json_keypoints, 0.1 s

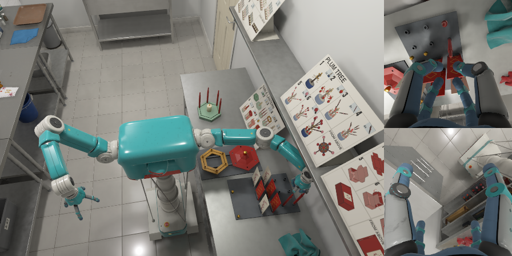R 294 -385 1283, 0 0 -100, 0 100 0, 126, tips 0 -73 123, 72 0 123, 0 72 123, -72 0 123. L 354 734 1140, 0 0 -100, 87 50 0, 26, tips 0 20 124, 19 0 123, 0 -20 123, -20 0 123. Base. Camera 783 61 2451, -58 10 -81, 17 99 0
{"right": {"points": [294.4, -385.3, 1403.5, 294.1, -458.3, 1283.4, 294.0, -312.2, 1283.5], "thumb": [0.0, -72.6, 123.2], "index": [72.4, 0.0, 123.3], "middle": [0.0, 72.4, 123.3], "ring": [-72.4, 0.0, 123.3]}, "left": {"points": [354.0, 733.5, 1260.1, 374.2, 745.1, 1140.1, 333.9, 722.1, 1140.1], "thumb": [0.0, 20.0, 123.6], "index": [19.2, 0.0, 123.0], "middle": [0.0, -19.8, 123.4], "ring": [-19.7, 0.0, 123.1]}, "base": [0.0, 0.0, 0.000]}

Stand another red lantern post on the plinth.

{"right": {"points": [293.3, -385.3, 1403.7, 293.2, -458.3, 1283.7, 293.2, -312.2, 1283.7]}, "left": {"points": [352.8, 733.6, 1260.5, 373.2, 745.1, 1140.5, 333.0, 722.1, 1140.4], "index": [19.3, 0.0, 123.0], "middle": [0.0, -19.7, 123.4], "ring": [-19.3, 0.0, 123.1]}, "base": [2.2, 0.0, 0.000]}
